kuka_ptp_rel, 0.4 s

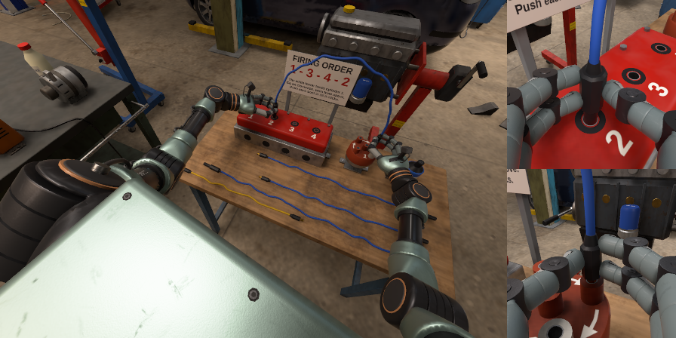R joints 34 -5 46 95 -30 -14, 777 -59 149, 83 55 -7, 55 -83 3, 9, tips 0 -13 144, 12 13 146, -12 13 146. L joints 27 30 64 91 -58 16, 694 335 171, 70 -63 -33, -67 -74 -1, 14, tips 0 16 144, 12 -15 146, -12 -14 146. Torso joints 745. Base. Camera 113 41 695, 47 31 -83, 55 -83 0

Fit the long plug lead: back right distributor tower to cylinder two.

R: PTP_REL {A1 3.08, A2 0.11, A3 -8.53, A4 9.02, A5 -0.80, A6 -10.19}
R: GRIP(0.0)
L: PTP_REL {A1 1.59, A2 -1.96, A3 -6.93, A4 1.23, A5 0.07, A6 -6.31}
L: GRIP(0.3)
L: SET_thumb({thumb_x 0.0, thumb_y -4.4, thumb_z -3.4})
L: SET_index({index_x 0.0, index_y 4.5, index_z -3.0})
L: SET_middle({middle_x 0.0, middle_y 3.9, middle_z -2.4})
